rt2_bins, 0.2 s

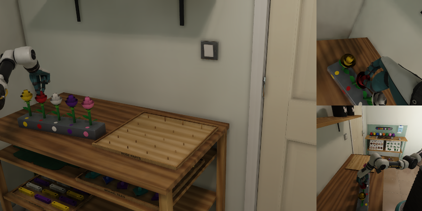R 722 -64 192, 0 0 -100, 100 8 0, 12, tips 15 32 125, 24 59 125, 6 60 125, -10 42 57, -21 41 52. Base. Camera -713 -872 693, 92 15 -37, 15 -99 -5

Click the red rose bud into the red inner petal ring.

0 128 128 128 128 128 128 255 128 128 128 128 128 128 128 128 128 128 128 128 128 128 128 128 128 128
